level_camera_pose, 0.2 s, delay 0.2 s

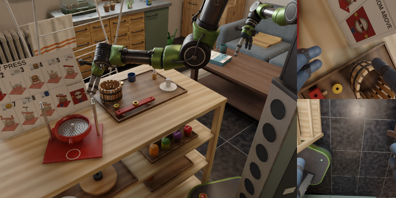R 556 574 1347, -3 100 4, 71 -1 70, 126, tips 0 -75 146, 12 74 147, -12 74 147. L -262 571 949, -39 91 12, -7 -16 99, 77, tips 0 48 145, 12 -46 147, -12 -46 147. Base. Camera 718, 0 56 83, 100 0 0
R639643587497600504571499570126t500500500i500500500m500500500 L435643487461591512493484599077t500500500i500500500m500500500 B500500500

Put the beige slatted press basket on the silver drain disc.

R639644587497600504571499570126 L449645510460592505506497600077i500499500
